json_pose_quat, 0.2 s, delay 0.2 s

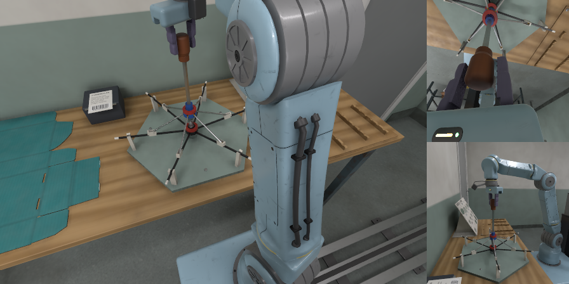R 499 50 1062, 0 0 -100, 45 -89 0, 42. Base. Camera 14 159 1267, 63 -22 -75, -33 -95 0
{"arm": {"position": [0.499, 0.050, 1.062], "rotation": [0.001, -0.973, -0.232, 0.000], "gripper": 0.042}, "base": [0.000, 0.000, 0.000]}

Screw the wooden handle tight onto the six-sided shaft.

{"arm": {"position": [0.510, 0.063, 1.062], "rotation": [0.001, -0.792, -0.610, -0.001]}}
